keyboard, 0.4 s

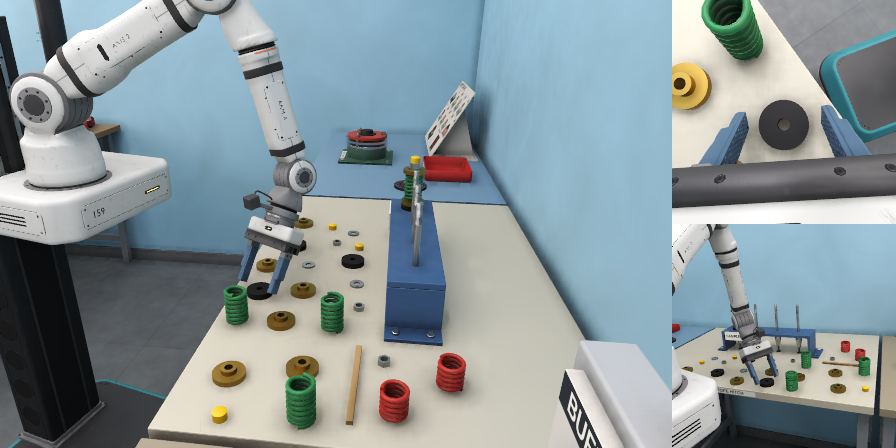R -151 478 861, -31 86 -41, -80 -1 60, 72. Base. Camera 507, 0 38 92, 100 -1 0

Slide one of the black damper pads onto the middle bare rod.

> f9 x11
